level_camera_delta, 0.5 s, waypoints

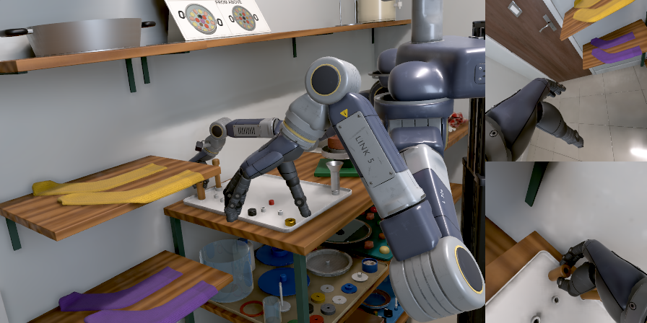R -203 507 1539, 0 100 -1, -85 1 52, 21, tips 15 27 124, 24 63 126, 6 62 125, -10 40 59, -21 40 54. L 18 285 695, 0 100 0, 97 0 -23, 96, tips 15 12 123, 21 -106 124, 4 -106 125, -13 -107 122, -28 -104 102. Base. Camera 567, -3 27 96, 100 9 0

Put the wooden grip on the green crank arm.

R534457501500508500485t501509498i499494498m500496498r500501498l500502498 L500500500 B500500500
